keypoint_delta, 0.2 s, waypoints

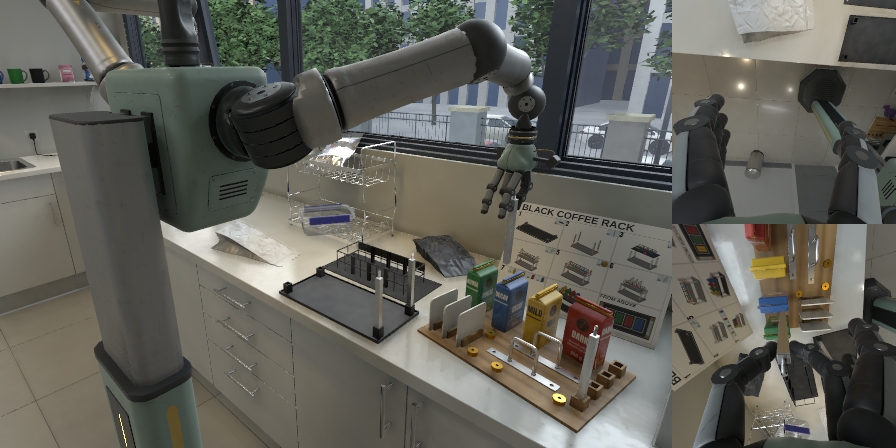R 419 309 968, 0 100 0, -82 0 -57, 8, tips 0 -14 145, 23 78 145, 0 12 146, -23 78 145. L -434 111 1329, 0 100 0, 71 0 -70, 126, tips 0 76 145, 23 -74 147, 0 -74 147, -23 -74 147. Base. Camera 661, -1 34 94, 100 2 0

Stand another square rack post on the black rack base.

R501500499493501496507501506t500512495i500500500m500482491r500500500 L501500499500500501500499501 B500549500
